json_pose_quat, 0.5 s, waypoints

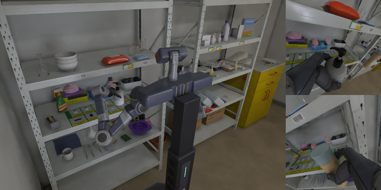R 394 -217 211, 22 83 -50, 97 -25 1, 46, tips 15 18 124, 23 79 125, 6 79 125, -10 43 56, -22 42 51. L 375 220 261, -9 -77 -64, -99 12 0, 69, tips 14 -5 124, 23 -89 125, 6 -90 126, -10 -43 56, -22 -42 51. Base. Camera -806 777 942, 74 -49 -47, -55 -83 0
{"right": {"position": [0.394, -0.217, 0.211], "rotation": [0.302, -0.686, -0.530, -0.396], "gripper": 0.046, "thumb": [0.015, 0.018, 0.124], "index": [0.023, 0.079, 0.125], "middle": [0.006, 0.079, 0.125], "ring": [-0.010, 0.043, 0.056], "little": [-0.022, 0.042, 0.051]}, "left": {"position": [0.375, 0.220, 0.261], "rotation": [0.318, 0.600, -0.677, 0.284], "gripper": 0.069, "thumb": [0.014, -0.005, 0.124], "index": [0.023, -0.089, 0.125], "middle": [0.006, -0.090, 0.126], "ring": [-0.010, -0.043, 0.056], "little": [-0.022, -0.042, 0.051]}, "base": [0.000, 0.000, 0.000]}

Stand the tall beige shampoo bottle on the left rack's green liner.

{"right": {"position": [0.394, -0.218, 0.212], "rotation": [0.302, -0.686, -0.530, -0.397], "gripper": 0.031, "thumb": [0.021, 0.064, 0.105], "index": [0.021, 0.054, 0.119], "middle": [0.006, 0.056, 0.118], "ring": [-0.011, 0.042, 0.056]}, "left": {"position": [0.374, 0.219, 0.263], "rotation": [0.318, 0.601, -0.677, 0.284], "gripper": 0.054, "thumb": [0.020, -0.055, 0.111], "index": [0.021, -0.063, 0.122], "middle": [0.005, -0.064, 0.121], "ring": [-0.011, -0.043, 0.056]}, "base": [-0.001, 0.008, 0.000]}
